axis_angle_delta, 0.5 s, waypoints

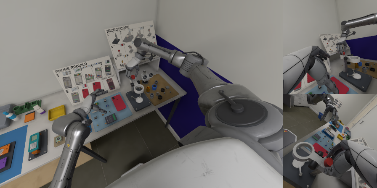R 698 -288 204, 2 -1 -100, -3 100 -1, 29, tips 15 28 134, 26 74 135, 7 73 135, -11 44 71. L 552 -32 222, 19 -65 -73, -80 33 -50, 104, tips 9 10 133, 25 -112 135, 7 -113 135, -11 -113 131. Base. Head -29 50. Camera 123 -40 742, 56 -31 -77, -49 -87 0

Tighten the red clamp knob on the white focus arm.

right position: -0.1 0.3 0.1; rotation: -0.03 0.27 0.96 2.4; gripper: 2.0; thumb: 0.1 0.9 -0.1; index: -0.1 -0.6 0.0; middle: 0.0 -0.4 -0.1; ring: 0.0 0.0 0.0
left position: 0.0 0.1 0.0; rotation: -0.79 0.19 -0.58 0.1
base: 0.0 0.0 0.0
head: 0.2 0.0
